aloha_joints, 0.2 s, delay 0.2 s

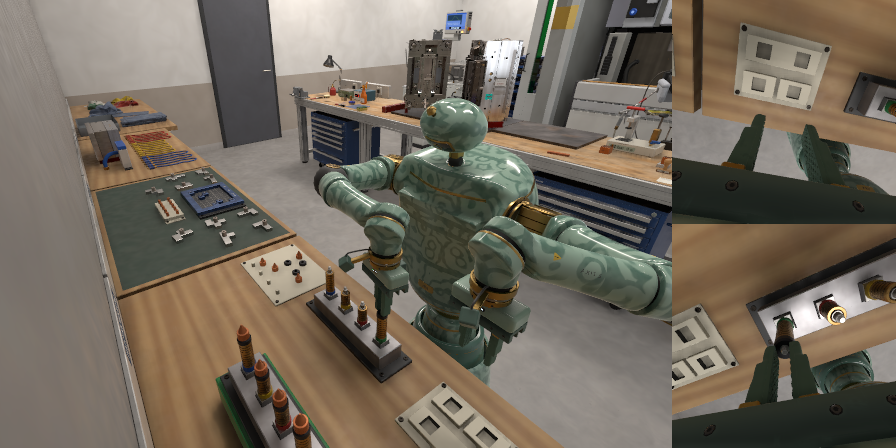R joints 113 -9 -90 75 138 -111 129, 444 119 154, 0 1 -100, -16 -99 -1, 13. L joints 126 69 -94 114 154 -130 94, 424 339 209, 0 -1 -100, 1 -100 1, 40. Torso joints 263. Base. Camera 865 565 700, -49 -73 -48, -82 57 -2
[2.196, 1.212, -1.645, 1.997, 2.681, -2.268, 1.642, 0.37, 1.970, -0.153, -1.564, 1.309, 2.407, -1.944, 2.257, 0.12, 0.263, 0.000, 0.000, 0.000]

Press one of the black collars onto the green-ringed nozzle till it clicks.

[2.191, 1.208, -1.645, 1.986, 2.677, -2.267, 1.635, 0.37, 1.920, -0.154, -1.586, 1.314, 2.347, -1.908, 2.239, 0.12, 0.262, 0.000, 0.000, 0.000]
